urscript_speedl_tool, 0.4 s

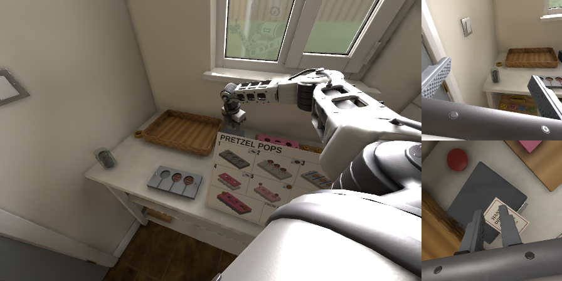R 126 433 578, 24 95 19, 63 0 -78, 21. L -518 151 -91, 6 7 100, 93 35 -8, 110. Base. Head -36 42. Camera 575, 0 67 74, 100 0 0

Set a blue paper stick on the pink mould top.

speedl(in_tool([0.183, 0.092, 0.109, 0.04, -0.14, -0.14]), a=5) # right
rq_move(206) # right
speedl(in_tool([0.000, 0.000, 0.000, 0.00, 0.00, 0.00]), a=5) # left
rq_move(0) # left
set_base([0.000, 0.000, 0.000])
set_head([0.00, 0.00])
